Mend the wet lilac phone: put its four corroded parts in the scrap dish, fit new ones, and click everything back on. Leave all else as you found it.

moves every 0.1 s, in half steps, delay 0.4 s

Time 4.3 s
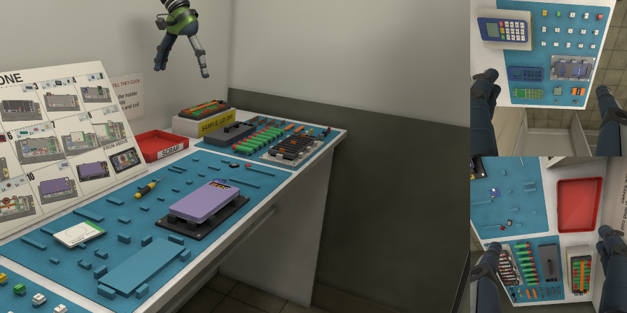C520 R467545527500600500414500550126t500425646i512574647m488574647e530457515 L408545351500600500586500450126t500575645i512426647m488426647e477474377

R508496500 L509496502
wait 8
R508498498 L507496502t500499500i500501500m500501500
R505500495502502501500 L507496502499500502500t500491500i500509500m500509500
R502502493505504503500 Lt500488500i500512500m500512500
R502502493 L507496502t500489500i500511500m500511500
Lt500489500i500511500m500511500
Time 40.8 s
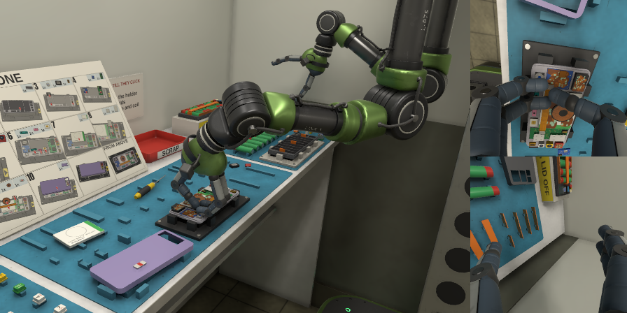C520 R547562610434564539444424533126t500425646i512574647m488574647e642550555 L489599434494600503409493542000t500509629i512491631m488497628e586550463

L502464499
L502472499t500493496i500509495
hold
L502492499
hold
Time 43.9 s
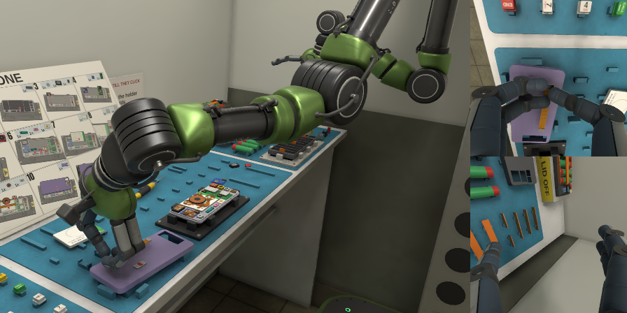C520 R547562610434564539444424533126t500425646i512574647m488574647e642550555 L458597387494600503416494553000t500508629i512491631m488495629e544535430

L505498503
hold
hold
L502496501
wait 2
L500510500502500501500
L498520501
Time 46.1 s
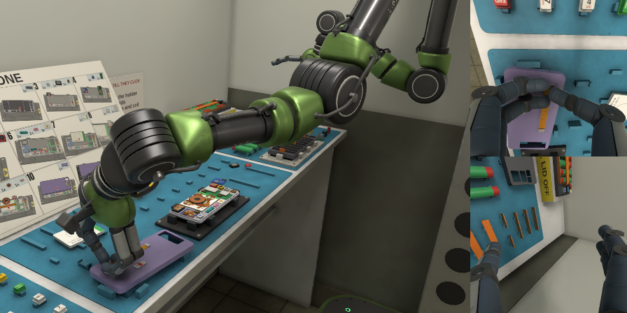C520 R547562609434564539444424533126t500425646i512574647m488574647e642550555 L458600387494600504416493553000t500508629i512491631m488495629e543534429

L539436572498516499500t500512500m500486501
L558452610497526497500i500494500m500491501
L572470636497530497500
L578486651497534497500
L581494656496534495500
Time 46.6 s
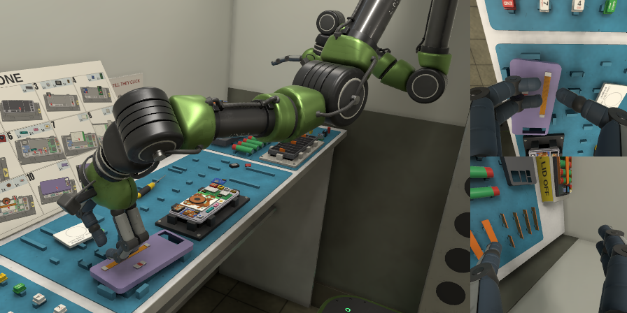C520 R547562609434564539444424533126t500425646i512574647m488574647e642550555 L459592389494600504417493555022t500520630i512480631m488483630e544536430

L582498658496536495500
L582500658498536494500
L580502652499534496500
L575506641499532496500
L557518606499524496500
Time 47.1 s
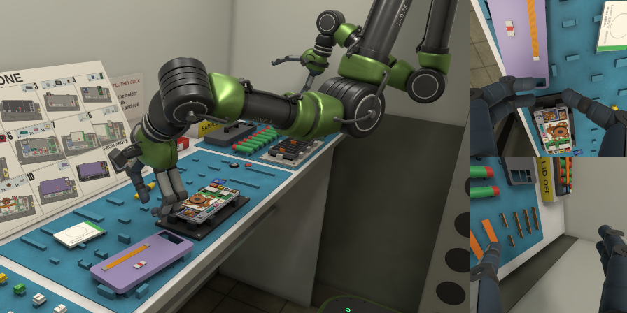C520 R547562610434564539444424533126t500425646i512574647m488574647e642550555 L472587416496600501429496571031t500524629i512477631m488477630e558545445

L538528568
L518526534501508498500
L508520514
hold
hold
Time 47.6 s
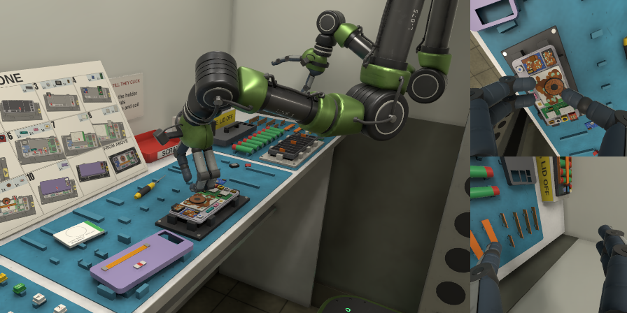C520 R547562610434564539444424533126t500425646i512574647m488574647e642550555 L485589441499600500444500583031t500524629i512477631m488477630e574549458

L504500501
hold
hold
hold
hold
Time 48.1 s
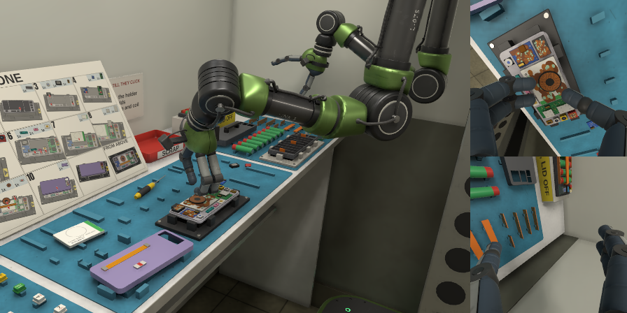C520 R547562610434564539444424533126t500425646i512574647m488574647e642550555 L487592445500600500447500585031t500524629i512477631m488477630e576549459

hold
L500500500
L499500498
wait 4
L502516501499500502500
L503530503
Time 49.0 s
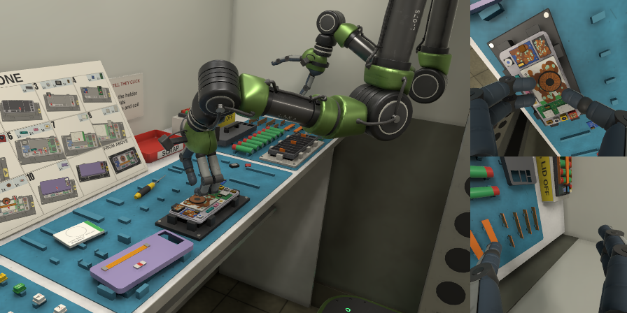C520 R547562610434564539444424533126t500425646i512574647m488574647e642550555 L487593445500600501447500585031t500524629i512477631m488477630e576549459

L503538503
L502534501
L502522499
L502512499
hold
hold
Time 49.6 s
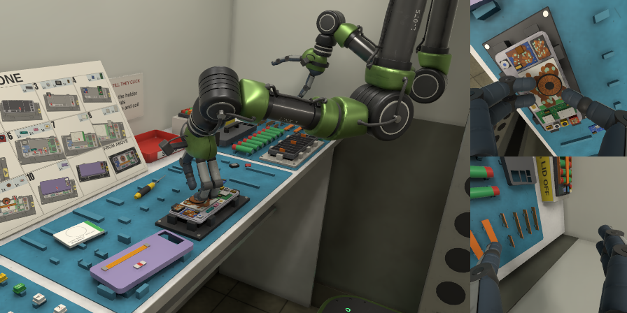C520 R547562610434564539444424533126t500425646i512574647m488574647e642550555 L487596445500600500447500585031t500524629i512477631m488477630e577549459

Lt500496500i500504500m500504500
Lt500495500i500505500m500505500
Li500505500m500505500
Lt500496500i500505500m500502500
Lt500495500i500500499m500500499
L502502499i500500499
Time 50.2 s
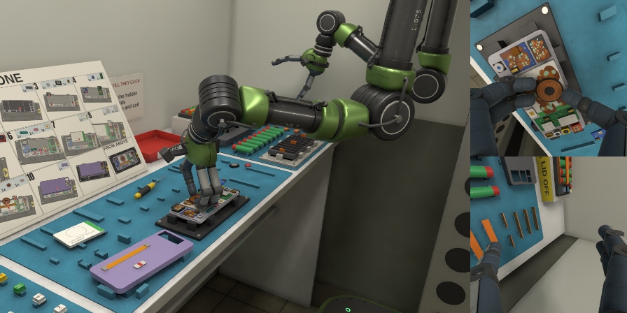C520 R547562610434564539444423533126t500425646i512574647m488574647e642550555 L487599445499600500447500585029t500524629i512477631m488478630e578549459

Lt500499500i500502499m500501500
Lt500495497i500507497m500506498
Lt500490494i500511495m500510496
Lt500486492i500513494m500512495
Lt500486492
hold
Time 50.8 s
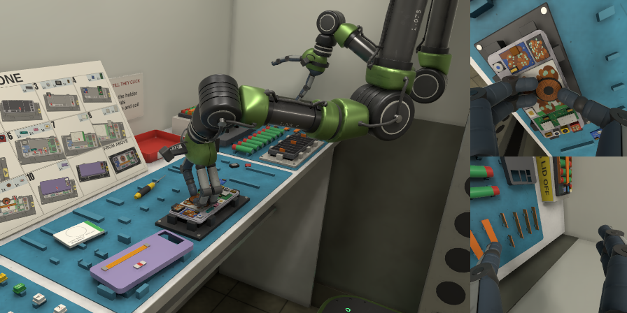C520 R547562610434564539444424533126t500425646i512574647m488574647e642550555 L487599445499600500447499585023t500520629i512480631m488479631e578549459

hold
L502498499
L502492499
L502484499
L502474499
L502462499
L504458499
L502468499
L502478499
hold
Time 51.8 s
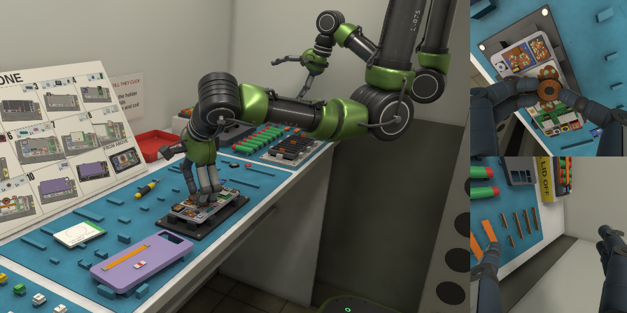C520 R547562610434564539444424533126t500425646i512574647m488574647e642550555 L487597445499600500447500585023t500520629i512480631m488480631e578550459

hold
hold
hold
L502492501t500488493i500510495m500510495
L501486498t500490494i500509496m500509496
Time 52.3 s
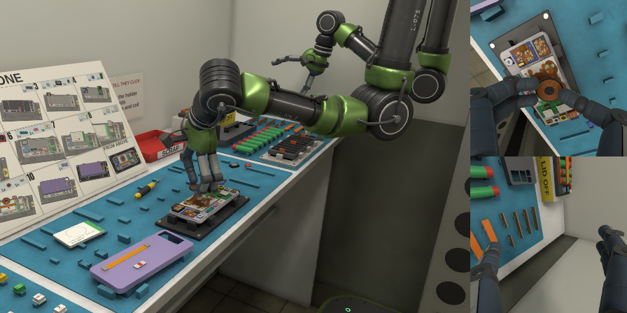C520 R547562610434564539444424533126t500425646i512574647m488574647e642550555 L487592445499600500447500585023t500520629i512480631m488480631e577549459

L497482482t500491495i500508496m500508496
L492482458500502500500t500492496i500507497m500507497
L483486418499506498500
L475490382499510498500t500493496i500506497m500506497
L468494351499514498500i500506498
L466498337500514500500t500493497
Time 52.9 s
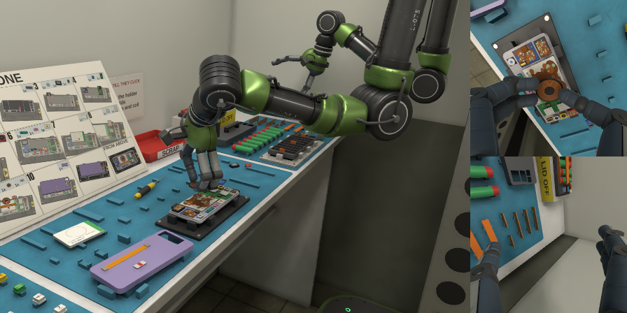C520 R547562610434564539444424533126t500425646i512574647m488574647e642550555 L487590444499600500447500585023t500520629i512480631m488480631e576549459

L466508335500514500500i500505498
L470520350498514501500t500494497
L480534391m500505498
L489542439
L497538474
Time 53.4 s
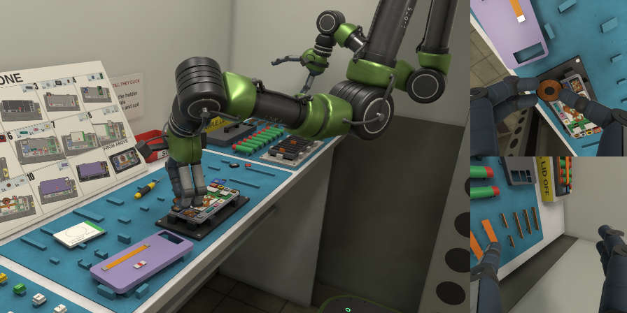C520 R547562610434564539444424533126t500425646i512574647m488574647e642550555 L481589420500600500453500588023t500520629i512481631m488480631e564547450

L500526494
hold
L502504499500500500500
hold
hold
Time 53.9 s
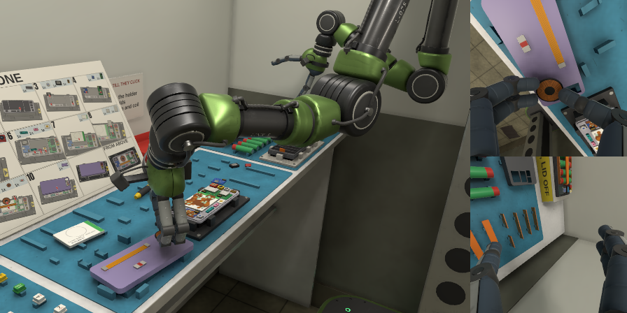C520 R547562609434564539444424533126t500425646i512574647m488574647e642550555 L477596403500600500458500591023t500521629i512481631m488480631e554542439

L502498501
hold
hold
hold
hold
L502496501
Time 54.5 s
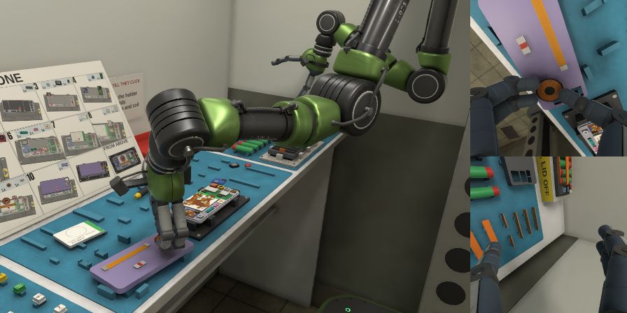C520 R547562609434564539444424533126t500425646i512574647m488574647e642550555 L477597403500600500458501591023t500521629i512481631m488480631e554542439

hold
hold
hold
L502514501
L502526501501502502500
L502528501
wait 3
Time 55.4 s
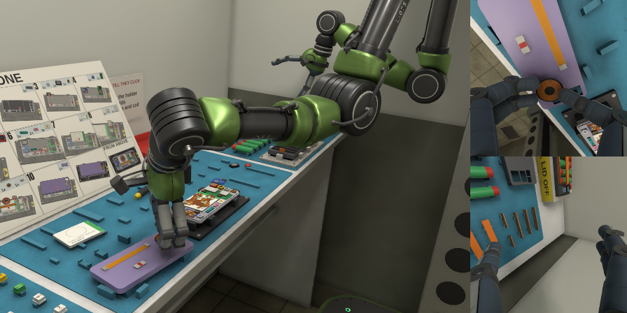C520 R547562610434564539444424533126t500425646i512574647m488574647e642550555 L477597403500600500458501591023t500521629i512481631m488480631e554542439

hold
hold
L502498501t500495498i500504499m500504498
L502496501t500498499i500501499m500502499
L502490501t500501500i500499500m500499500
L502482501t500502500i500498500m500498500
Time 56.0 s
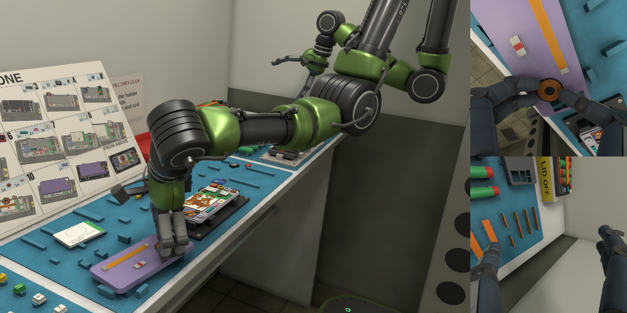C520 R547562610434564539444424533126t500425646i512574647m488574647e642550555 L477601403500600500459500591023t500520629i512481631m488480631e554542439

L502466499t500504500i500496500m500496500
L504454505498496501500i500496500
L504442530500482500500
L506440565500462500500
L507454604500440500500i500500499
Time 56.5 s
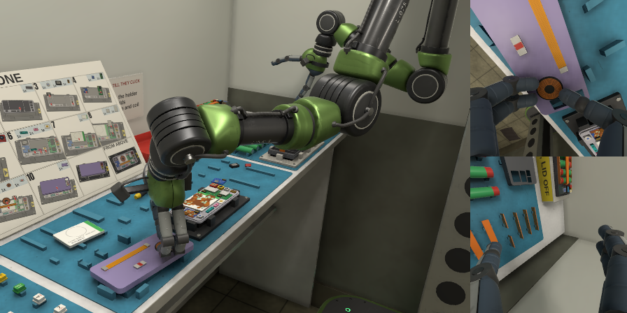C520 R547562609434564539444424533126t500425646i512574647m488574647e642550555 L477599403500600500459500591025t500522629i512480631m488479631e554542439

L508472631500424500500
L507488643502418499500
L508500637502420501500
L507512604502440501500
L506522565501460502500
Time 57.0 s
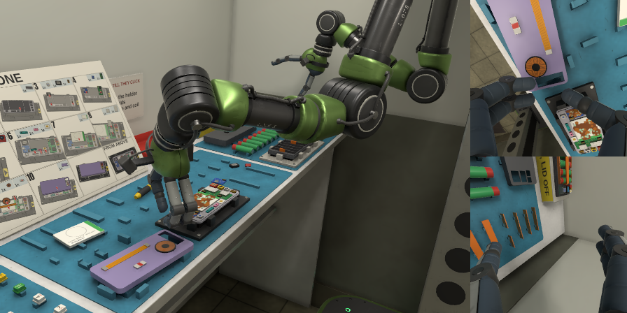C520 R547562609434564539444424533126t500425646i512574647m488574647e642550555 L478590413500600499441501581031t500525629i512477631m488476631e558545444

L503522532501480502500
L502518514
hold
hold
L502500501
